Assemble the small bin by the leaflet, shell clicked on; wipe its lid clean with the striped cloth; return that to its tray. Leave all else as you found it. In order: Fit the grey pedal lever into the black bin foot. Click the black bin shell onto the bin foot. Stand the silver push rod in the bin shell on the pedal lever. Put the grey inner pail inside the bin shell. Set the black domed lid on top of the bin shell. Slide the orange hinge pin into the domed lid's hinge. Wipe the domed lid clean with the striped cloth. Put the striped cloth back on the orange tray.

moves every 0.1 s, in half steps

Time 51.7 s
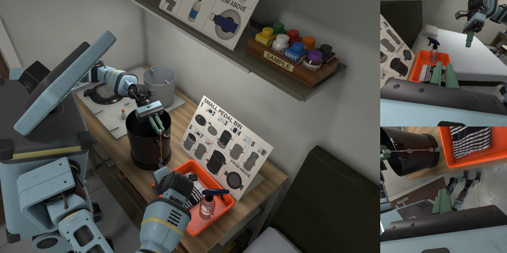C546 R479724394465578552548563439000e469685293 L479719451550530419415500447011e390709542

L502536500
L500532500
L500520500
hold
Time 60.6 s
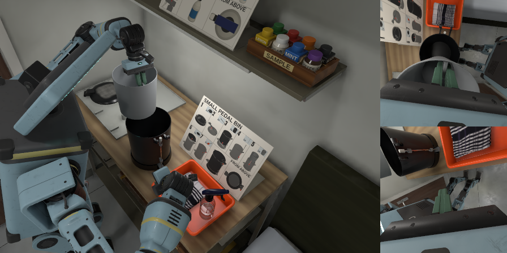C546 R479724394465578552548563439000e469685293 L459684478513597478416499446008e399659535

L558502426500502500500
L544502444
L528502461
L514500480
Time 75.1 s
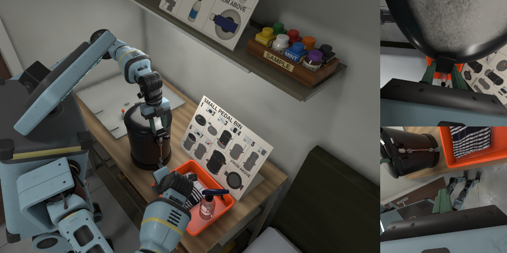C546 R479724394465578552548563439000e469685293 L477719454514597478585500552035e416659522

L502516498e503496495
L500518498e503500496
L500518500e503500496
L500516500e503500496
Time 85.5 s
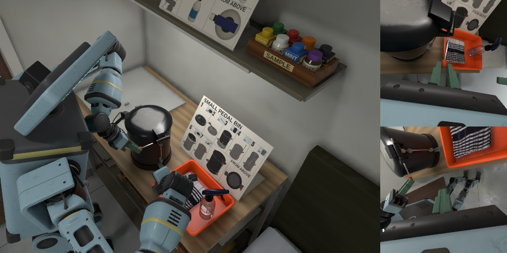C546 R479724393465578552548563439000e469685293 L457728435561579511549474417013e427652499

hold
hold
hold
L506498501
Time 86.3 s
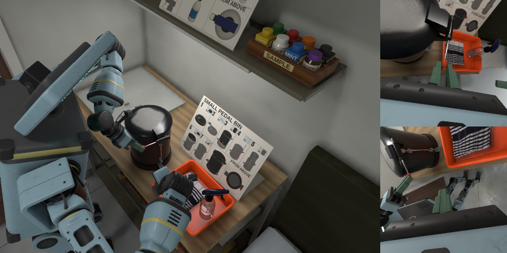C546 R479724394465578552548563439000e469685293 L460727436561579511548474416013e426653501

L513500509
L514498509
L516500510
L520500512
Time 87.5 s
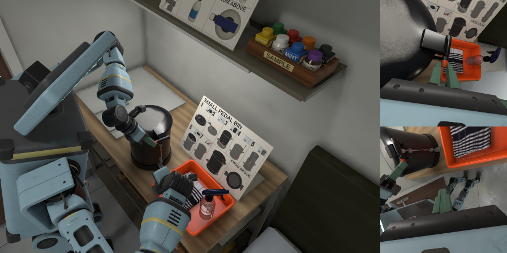C546 R479724394465578552548563439000e469685293 L472727444560579511548474416013e424654507

L504500501
hold
hold
hold
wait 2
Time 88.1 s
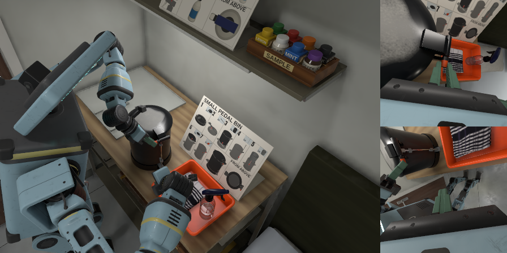C546 R479724393465578552548563439000e469685293 L472727444560579511549474416013e424654507

L502500500500500500514
hold
L500500500
hold
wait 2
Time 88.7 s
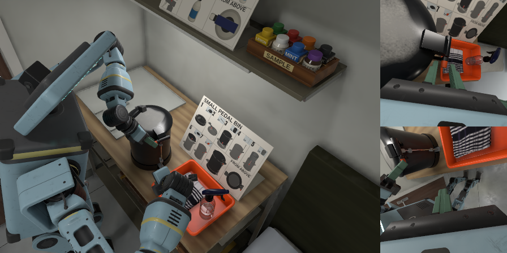C546 R479724393465578552548563439000e469685293 L472727444560579511549474416027e424654507

R514500513495502495540 L494480499
R529502528489506492540 L486458499
R542504545484508487540 L478438510e468460518
R554504556481508482540 L468430524498502502500e452458535
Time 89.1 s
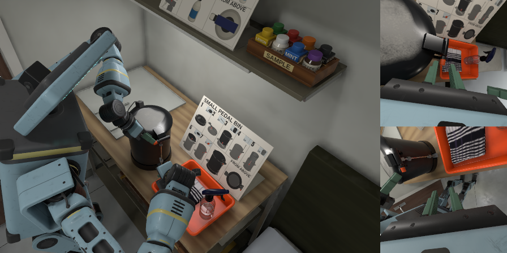C546 R483724397470582549549557434028e476683299 L470721444560579511548474416027e420649509

R562504564478510479535 L461444551497506504500e434472562
R564506566476512479500 L460472575497506505500
R562510566476512477500 L459490590497506505500
R559516559476512477500 L459498592497508505500e404522590
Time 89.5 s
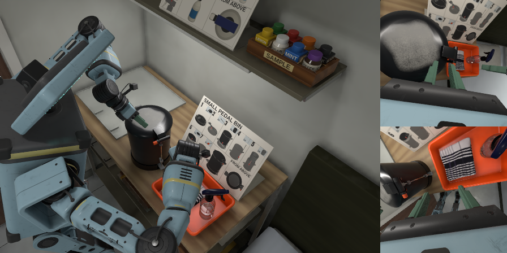C546 R497725411486593535551537422070e489677318 L462711456558581507546474415027e404647526

R555526552476512477500 L459498592497508505500e393528584
R548538545478510479500 L461498592497508505500e389536575
R540552535478510479500 L461500592497508505500e385542564
R533554527480510479500 L461494592497508504500e379542551
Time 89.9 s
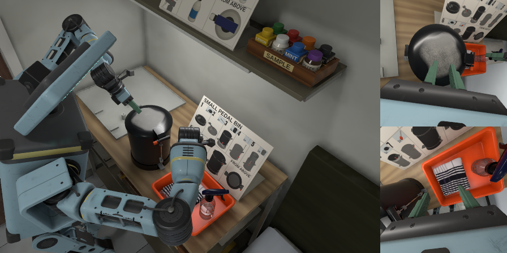C546 R509733423507598517548512413070e497675336 L452711479555584500541473413027e380655543

R521550517485508485500 L458498594497506505500e380544539
R513536509490504490500 L459500592497506505500
R507518504495502495500 L461496592497508505500
L461498592499508506500
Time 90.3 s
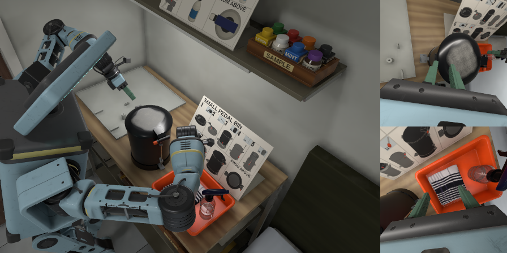C546 R513741425515599508545500411070e498677344 L443710499551586495538472412027e354666550

R500502500 L463498588499508506500
L465498581497506505500
L475500562497504504500
L483500541
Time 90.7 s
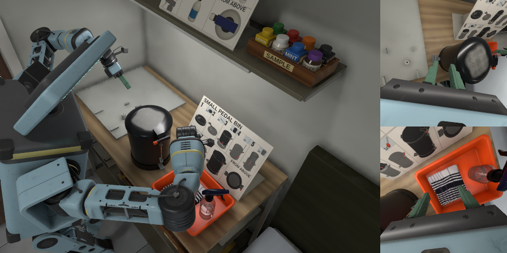C546 R513742425515599508545500411070e498677344 L436710516548587490534471411027e339675549

L491500523502502502500
hold
hold
L500500500
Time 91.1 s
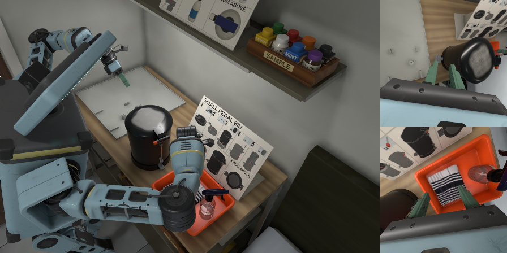C546 R513742425515599508545500411070e498677344 L435710519547588490534472410027e337676549

hold
hold
hold
R498520500
R494542499
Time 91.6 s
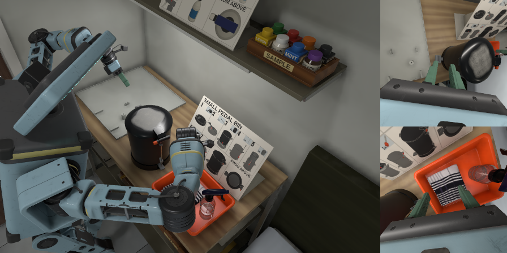C546 R512745425515599508545500411070e498677344 L435710519547588491534472410027e337676549

R490568498e503526505
R489584496e503532507
R487594495e502542509
R484594497e502546511
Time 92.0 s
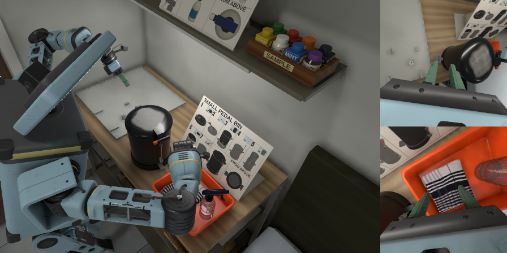C546 R510763424515599508545500411070e499685346 L435710519547588491534472410027e337676549

R484590497e501544513
R489580496
R495558497
R498540500
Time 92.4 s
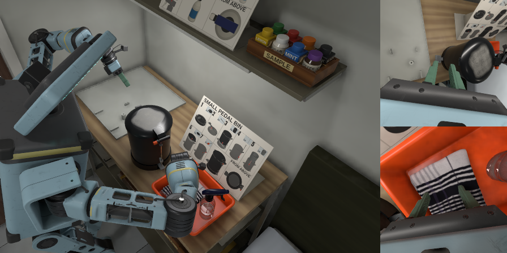C546 R508777424515599508545500411070e499693348 L435710519547588491534472410027e337676549

R500528500
R500522500
R500512500
R500506498
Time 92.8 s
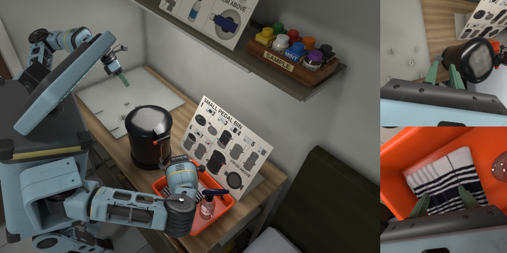C546 R508782424515598508545500411070e499696349 L435710519547588491534472410027e337676549

hold
hold
R500506498498502500500
hold
hold
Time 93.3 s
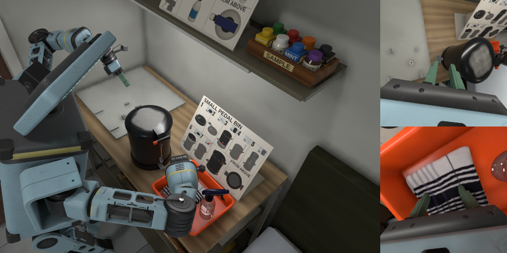C546 R508782424516598507544500410070e499696349 L434710519547588491534472410027e337676549

R500504498500500500490
R500504498500500500490
R500504498500500500490
R498504500500500500490
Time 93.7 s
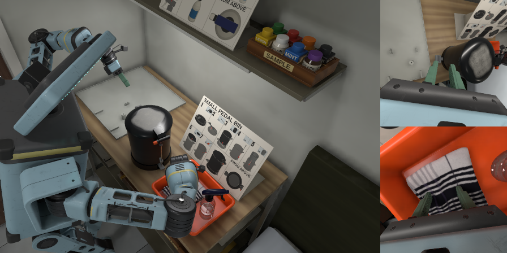C546 R508782424516598508544500410057e499696349 L435710519547588491534472410027e337676549

R498504500500500500490
R500504498500500502490
R500504498500500502490
R500504498498500500490
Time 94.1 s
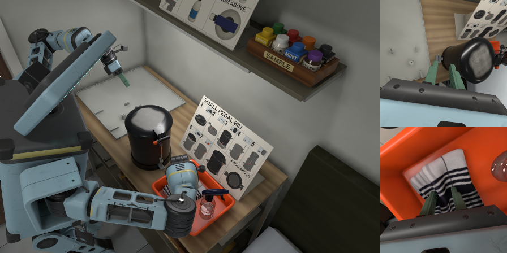C546 R508782424515598508544500410037e499696349 L435710519547588491534472410027e337676549

R498504498498500500490
R498504498500500500490
R500506498500500500490
R500506498500500500490
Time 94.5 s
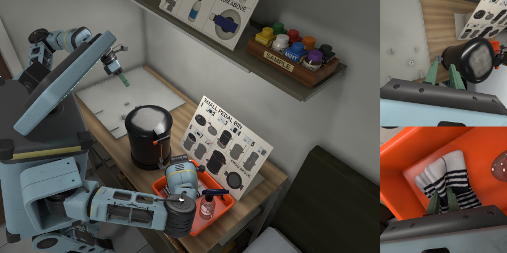C546 R508782424516598508544500410018e499696349 L435710519547588491534472410027e337676549

R500504498500500500491
R498506498498500502493
R498506498498500502494
R500506498500500500495
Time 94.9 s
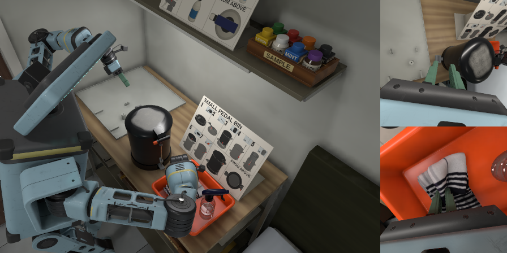C546 R508782424516598508545500410010e499696349 L435710519547588491534472410027e337676549

R500506498500500500495
R498506498498500500495
hold
hold
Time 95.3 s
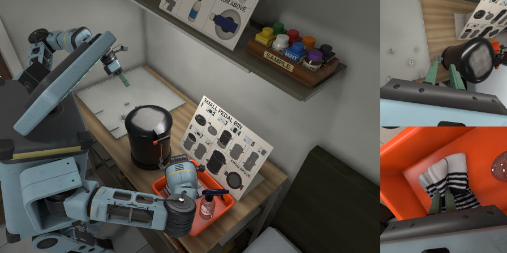C546 R508782424516598508545500411010e499696349 L435710519547588491534472410027e337676549

R498484498500500502500
R498460500499500504500e503472495
R498430502e503458495
R495410505497500504500e502452492
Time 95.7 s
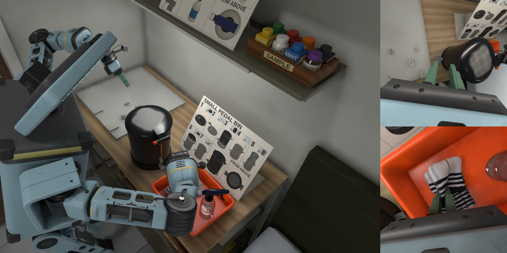C546 R508774424515599507545500411010e499691348 L435710519547588490534472410027e337676549

R495398505e500450492
R495398505497500504500e498450491
R495398503e497450495
R495396503499500504500e495450495
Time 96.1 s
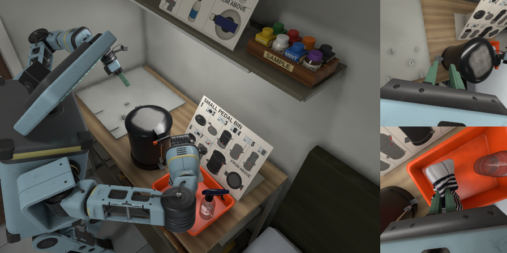C546 R506751425513599506545500411010e499680346 L435710519547588491534472410027e337676549

R495398503497500505500e495454497
R495396505e493452503
R492398509497500504500e493452505
R490400510e492454509
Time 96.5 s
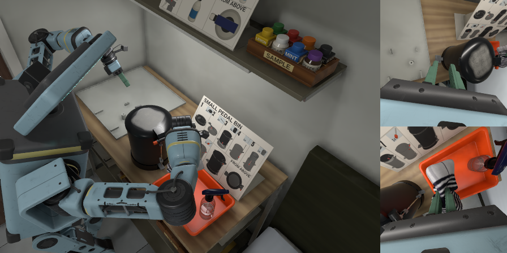C546 R505729426510599505544500410010e498670346 L435710519547588491534472410027e337676549

R484400519497500504500e492454521
R476406530497500505500e491454535
R466416544
R456428554499500504500
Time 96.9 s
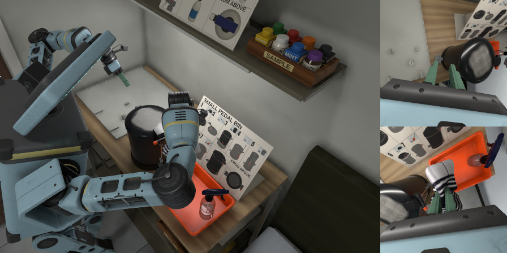C546 R500708432508600503544500410010e496660353 L435710519547588491534472410027e337676549

R446446564499500506500
R442460572497500505500
R437476577e481476584
R434488580499500504500e476480585
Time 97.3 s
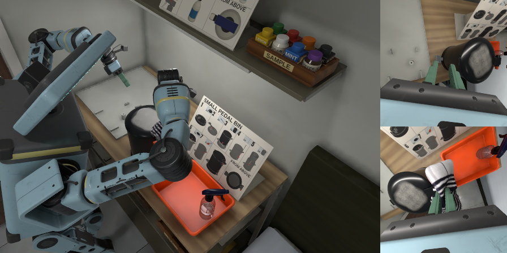C546 R489699445504600501544499410010e492654370 L435710519547588491534472410027e337676549

R434496580499500504500e475490583
R434498580499500504500e470494586
R434500580499500504500e464496585
R437506579e461498582
